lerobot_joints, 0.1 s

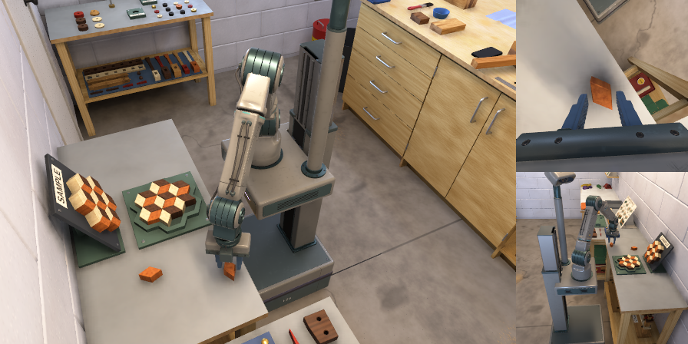R joints -66 29 -13 105 9 46 -12, 343 406 47, 0 0 -100, -87 50 0, 42. Torso joints 481. Base. Camera 531 964 993, -31 -64 -71, -91 42 2
{"j1.pos": -65.6, "j2.pos": 29.4, "j3.pos": -13.5, "j4.pos": 105.2, "j5.pos": 8.9, "j6.pos": 46.3, "j7.pos": -12.3, "grip.pos": 38, "t1.pos": 480.7, "forward.pos": 0.0, "left.pos": 0.0, "turn_left.pos": 0.0}

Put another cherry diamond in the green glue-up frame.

{"j1.pos": -65.4, "j2.pos": 30.1, "j3.pos": -13.2, "j4.pos": 105.4, "j5.pos": 9.1, "j6.pos": 45.4, "j7.pos": -12.4, "grip.pos": 38, "t1.pos": 480.7, "forward.pos": 0.1, "left.pos": 0.0, "turn_left.pos": 0.0}
